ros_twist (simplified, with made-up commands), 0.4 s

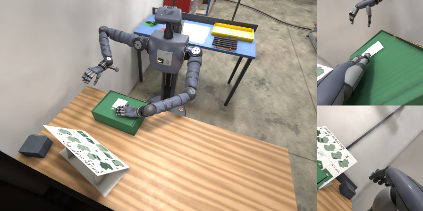R 537 -399 206, 77 -20 -61, 63 10 77, 85, tips 15 -3 125, 21 97 126, 4 97 126, -12 97 121, -28 96 107. L 616 -74 69, 3 -32 -95, 0 95 -32, 29, tips 56 -104 74, 27 -142 99, 4 -153 103, -18 -143 99, -40 -123 85. Base. Camera 1160 327 962, -61 -21 -76, -35 94 2

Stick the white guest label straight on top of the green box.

right_twist: {linear: {x: 0.000, y: 0.000, z: 0.000}, angular: {x: 0.00, y: 0.00, z: 0.00}}
right_gripper: {position: 0.085}
right_thumb: {thumb_x: 0.000, thumb_y: 0.000, thumb_z: 0.000}
right_index: {index_x: 0.000, index_y: 0.000, index_z: 0.000}
right_middle: {middle_x: 0.000, middle_y: 0.000, middle_z: 0.000}
right_ring: {ring_x: 0.000, ring_y: 0.000, ring_z: 0.000}
right_little: {little_x: 0.000, little_y: 0.000, little_z: 0.000}
left_twist: {linear: {x: -0.018, y: -0.011, z: 0.051}, angular: {x: -0.08, y: 0.00, z: 0.00}}
left_gripper: {position: 0.019}
left_thumb: {thumb_x: 0.000, thumb_y: 0.000, thumb_z: 0.000}
left_index: {index_x: 0.002, index_y: -0.004, index_z: -0.006}
left_middle: {middle_x: 0.000, middle_y: 0.003, middle_z: 0.001}
left_ring: {ring_x: 0.000, ring_y: 0.000, ring_z: 0.000}
left_little: {little_x: 0.000, little_y: 0.000, little_z: 0.000}
cmd_vel: {linear: {x: 0.000, y: 0.000}, angular: {z: 0.000}}
